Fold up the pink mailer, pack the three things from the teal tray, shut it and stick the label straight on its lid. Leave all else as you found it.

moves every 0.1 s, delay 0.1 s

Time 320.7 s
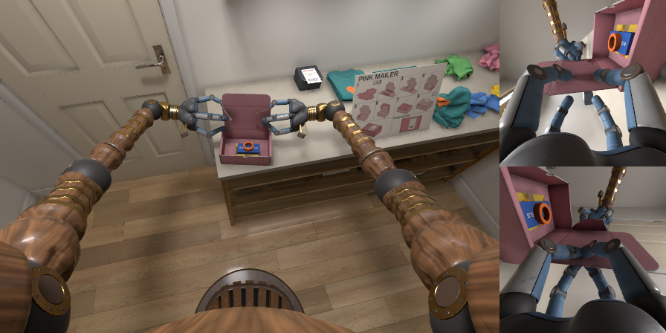C558 R515678419402518502489431571008t500484672i512494670m499512670r488502670e599638317 L472677420599517501489571431060t500540677i538501676m500461677r461500677e393631320 E500558

L507499498t500485494i479499491m500520491r520500491
L506499498t500493498i488499496m500510497r511500496
L506499498t500495498i490498496m500509497r509501496
L505499498t500501501i498498500m501501500r501501500
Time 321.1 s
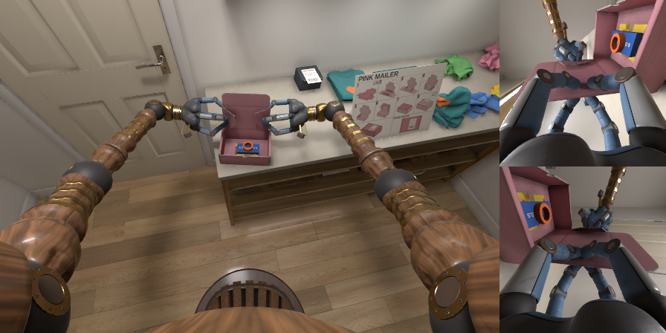C558 R514678419402517502490431571008t500484672i512495670m498512670r488502670e599638317 L475677420599517502489571431026t500525672i521502670m499479670r479499670e394632319 E500558

L504499497t500499500i496499499m501503499r504501499
L504500497t500501501i499499500m501500500r500501500
L504500497t500498499i496499498m501503498r504501498
Lt500497498i494499497m501505497r506501497
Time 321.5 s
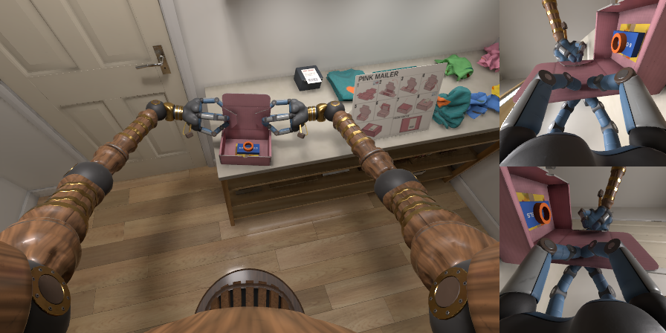C558 R515678419402517502489431571008t500484672i512495670m498512670r488502670e599638317 L476677420599517502489571431025t500525672i518501670m499481670r481499670e394633319 E500558

Rt500506496 L502499498t500491497i489499496m501511496r511501496
Lt500495499i492499498m501507499r507501498
Lr505501499
Rm502489493 L501499497t500498500i492498496m501506497r506501497
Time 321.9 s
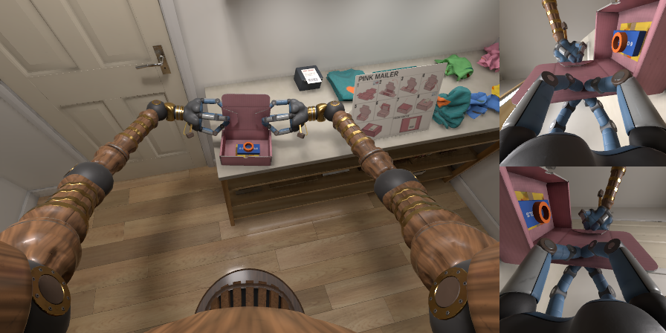C558 R514678419402517502489431571008t500485672i512495670m498512670r488502670e599638317 L477677420599517502489571431013t500518670i515502669m499486669r485499669e394633319 E500558

Lt500494499i489498495m501510496r510501496
Li488498494r511501495
Lt500498500i491497496m501507497r508501497
Lt500498499i490497494m501508495r509501495
Ri490506494 Lt500497498i489497493m501509494r510501494
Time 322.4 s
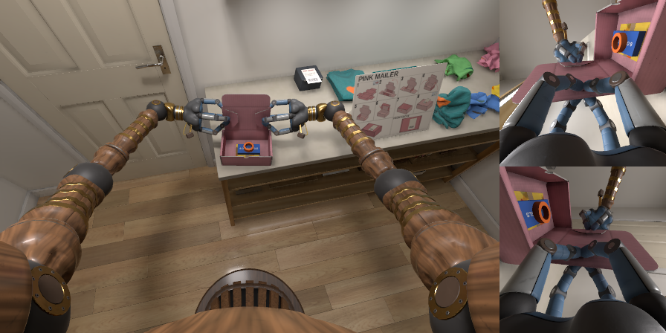C558 R515678419402517502489431571008t500485672i512494670m498512670r488502670e599638317 L477677420599517502489571431008t500515671i513503670m499487669r487499670e394633319 E500558

Li488497493
Lt500496498m501510494
hold
Li488496492
L501500497r511501493
Le502496505
hold
Lt500497498
hold
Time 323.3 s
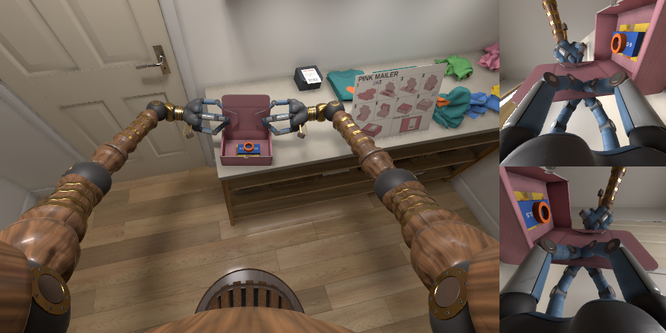C558 R515678419402517502489431571008t500485672i512494670m498512670r488502670e599638317 L477677419599517502489571431008t500515671i513503670m499487669r487499670e393632319 E500558

hold
R499498498501501500500 Li488495492
Rt500505497i492504495m501492495r508499495 Lt500498499i491496495m501508496r508501496
R499499499501501500500t500502499i497502498m500497498r503500498 L502500499t500499500i497499499m500503499r503500499
R499499499502501500500t500499500i501500500m500501500r499500500 Lt500501500i501500500m500499500r499500500
R499499499502502500500t500499500r499500500 Lt500501500i501500500
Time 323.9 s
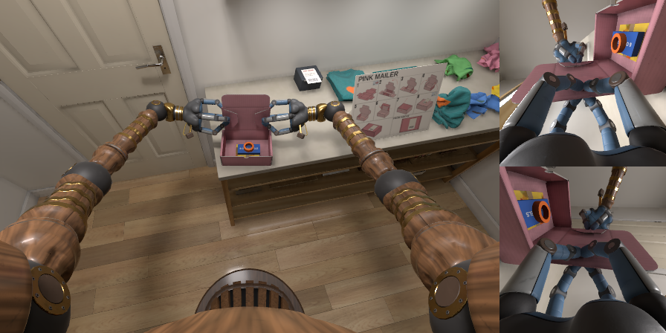C558 R515678419402518503490430571009t500484672i512494670m498513670r487502670e599639316 L477677419599517502489571431009t500515671i514503671m499487670r487499670e393632319 E500558

Rt500498500i502500500m501502500r499500500 Lt500502500i502500500m500498500r498500500
R501499498t500498500i502500500m501502500r498500500 L499499498t500503500i503500500m500498500r498500500
R504499498t500492501i509501502m501509502r492500501 L497499498t500508502i510499502m501492502r491501502
R508499498t500481504i521503506m502521505r480499505 L493499499t500519506i520497506m502481506r480502506
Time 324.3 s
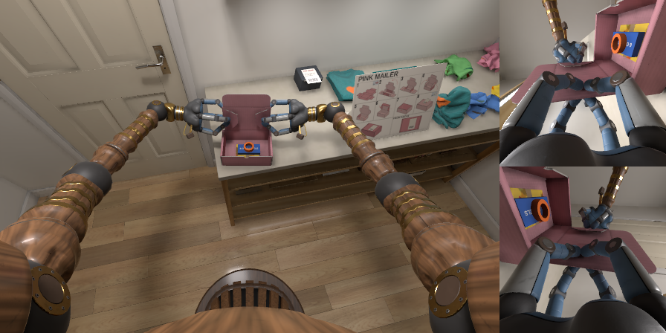C558 R514678419402518505491429570014t500481672i514494670m498515671r484502671e600640315 L477678419598517502489571430014t500518671i516504671m498484670r484498671e393632319 E500558

R512499499t500478506i526505508m502525507r478498507 L489498499t500519506i525496507m502475507r476502507
R513499499t500488505i525506507r485499506 L487498499t500512504i524495506m502480506r485501505
R513499498t500497502i519506505m500506503 L487499499t500504502i517496504m500493503
R517499498i512504503 L483499499t500501501i511497503r499500501
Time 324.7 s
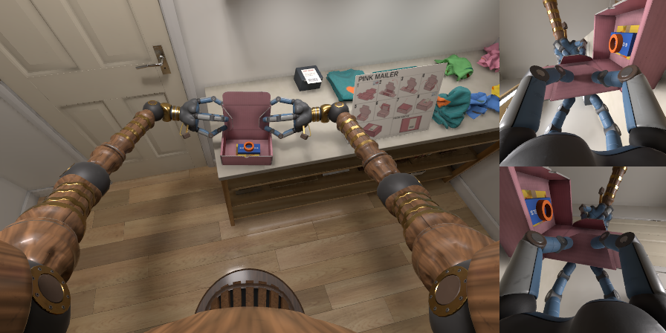C558 R519678419402517505491429570060t500460678i540499678m500539678r463500678e601640315 L472677419598517502489571431057t500538677i541500678m500461677r462500677e392632319 E500558

R522499498i501501501m500499501 L479499498i503500501m500501500r500500501
R524499498i493498498m500499500 L477499498i494502499m500502500
R522500496t500503500i488498498m500496500r502500500 L478498499501500501500i492502498e496491506
R516500487500503499500t500509500i485499499m500491500r508500500 L485495500506501506500i492501499e490488505
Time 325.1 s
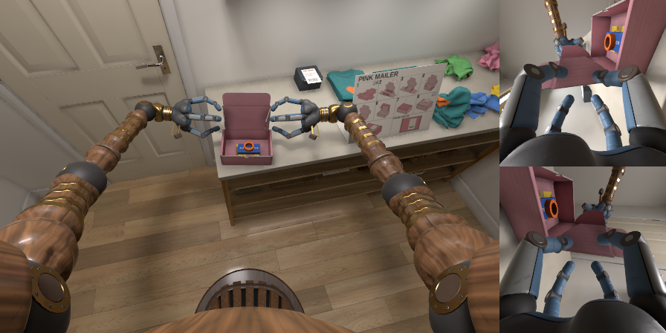C558 R528678419402517505491429570059t500461678i547501680m500540679r462500679e604639314 L464678419598517502489571430059t500539678i548499680m500460679r461500679e391631318 E500558

R510500475499506498500t500511500i487499499m500488500r511500500 L493493500511503511500i494500499
R507499465499508497500t500511500i487499500m500488500r512500500 L498492499513505514500t500499500i498500500m500502500r502500500
R507498461498509497500t500511501i487500500m500487500r512500500e498537443 L499491500513505514500t500496499i495500498m500506498r507500498
R507499462498509498500t500510501i488500500m500492500r511500500e483538444 L498491501512505513500t500500501i498500500m500499500r499500500
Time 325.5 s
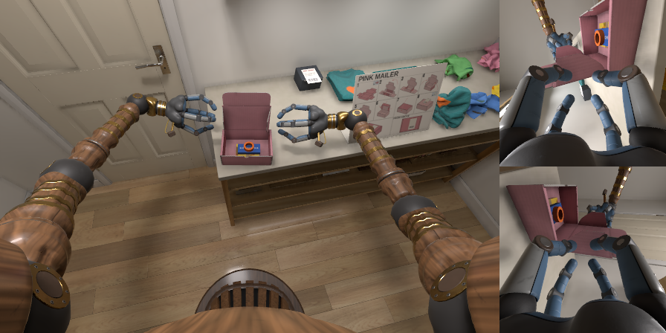C558 R533678410403521513494430571037t500472679i531500679m500528679r471500679e610648297 L459676420595530502476578442057t500538678i540500679m500462679r462500679e384626318 E500558

R506501465498508498500t500505500i494500500m500494500r506500500e481532450 L498493501510505512500r498500501
R505501467498508498500t500502499i498500499m500497499r502500499e481525455 L498493502509505511500t500502501m500497501
R504501468499507498500t500501499i497500499m500497499r502500499e477522458 L499493502509505510500t500501500
R500502475499506498500t500501500i497500500e477516469 L499494500507505508500
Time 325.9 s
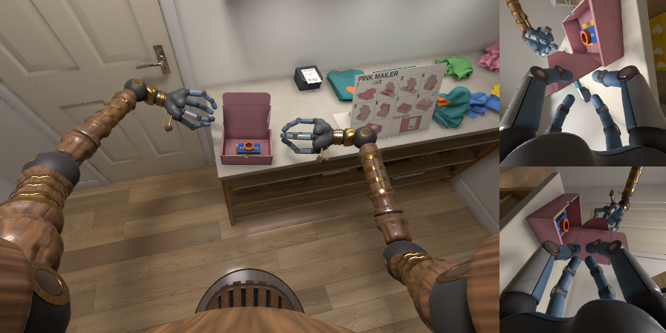C558 R536678396407525526502432573019t500481679i521500679m500520679r481500679e602663272 L458674421588547501458580457057t500538679i539500678m500462678r462500679e379620319 E500558

R496503483498504498500m500499500 L499496499504503506500
R494504486498503498500 L500496500503503504500
R494504487499503499500 L500496501503503504500
R494504487499504499500 L500496500504503504500
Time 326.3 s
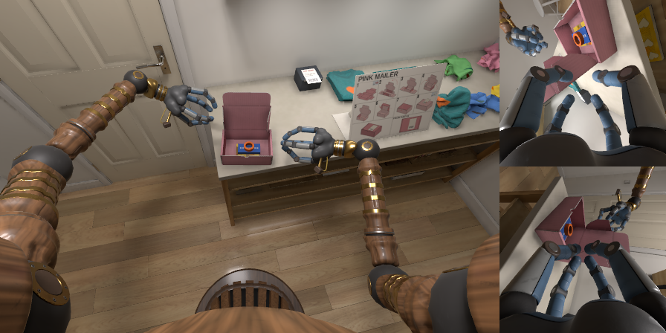C558 R536679388410528534507433574017t500482679i518500679m500518679r482500678e591670260 L457672422583555500448578466058t500539679i539500679m500461679r462500679e377616321 E500558

R494503487499504498500 L500496499504502504500
R494502487499504498500 L500495499503502504500
R494502487499504498500 L500495500503503504500
R492502489499504498500e441503500 L500497500504503505500
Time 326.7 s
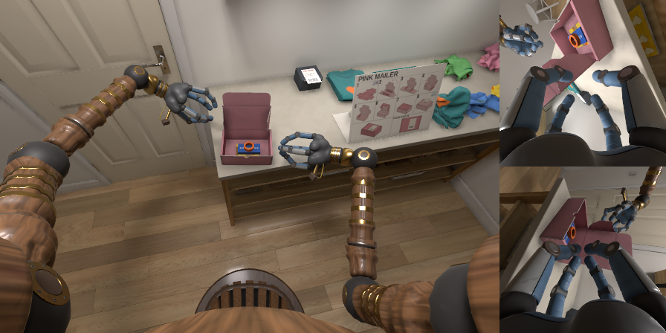C558 R533681383413530540511434574017t500482679i518500679m500518679r482500678e572674254 L457671422580560500442577473058t500539679i539500679m500461679r462500679e376613322 E500558

R488504491499504498500e443498501 L501498500504503505500
R486506490499504498500e451496499 L502496499503503505500
R487505490498504498500e459495495 L502496499503504505500
R487505490498504498500e468495492 L502496499503504504500
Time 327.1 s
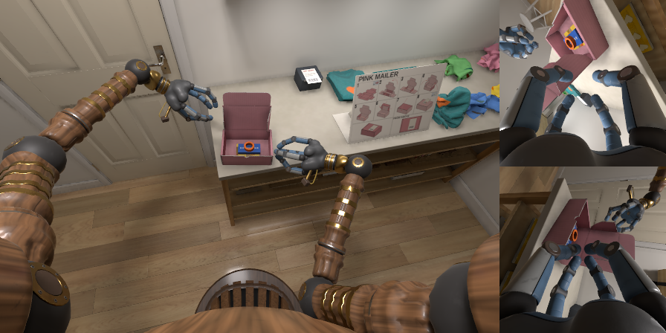C558 R529682379417533546515434574017t500482679i518500679m500518679r482500678e544674254 L458670423575566499435574480058t500539679i539500679m500461679r462500679e376610323 E500558

R487506490499505498500e474494489 L503496500504503504500
R487506490499505498500e477495487 L502497500504503505500
R483507488498506498500 L503499499502502504500
R477509485498509497500 L506503498501501502500
